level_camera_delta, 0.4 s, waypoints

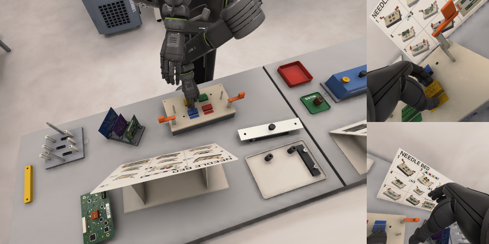R -42 451 421, 0 100 0, -22 0 -98, 81, tips 13 -10 103, 18 89 104, 3 90 105, -11 90 102, -24 88 86. L -22 725 480, 2 100 0, -28 1 96, 33, tips 13 -16 105, 20 -62 105, 5 -62 106, -9 -35 54, -18 -32 50. Base. Camera 794, -6 89 46, 100 7 0

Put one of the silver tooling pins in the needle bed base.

R500500500500500500500 L533452484500503500502t500501500i500498500m500499500r500501501l500500499 B500500500
